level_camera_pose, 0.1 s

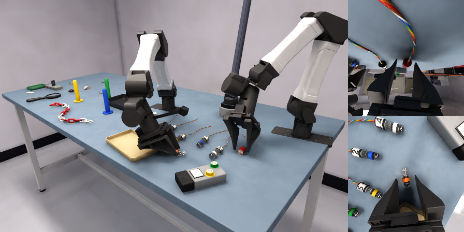R -13 406 716, 39 91 -11, -19 -4 -98, 43. L 203 412 717, -34 73 -59, 79 -11 -60, 43. Camera 1229, -2 37 93, 100 5 0
R497602429539591489481496402043 L551603429466573441579489440043

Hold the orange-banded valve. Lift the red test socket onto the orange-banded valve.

R497602429539592489481496402043 L551603429466573440579488440043
